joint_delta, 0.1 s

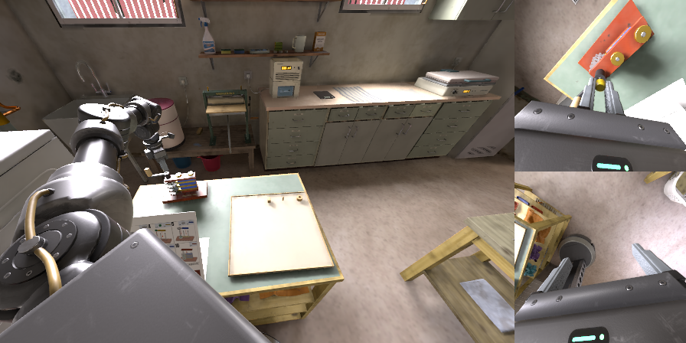R joints -26 135 18 109 -61 32 135, 450 -468 1203, 0 0 -100, 0 -100 0, 110. L joints 95 68 -122 38 -74 22 -131, 395 780 995, 0 0 -100, -23 -97 0, 18. Torso joints 838. Base. Head 35 41. Camera 119 48 1542, 61 43 -66, 57 -82 0

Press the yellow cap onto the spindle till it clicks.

L489500504502509502505483 B500500500
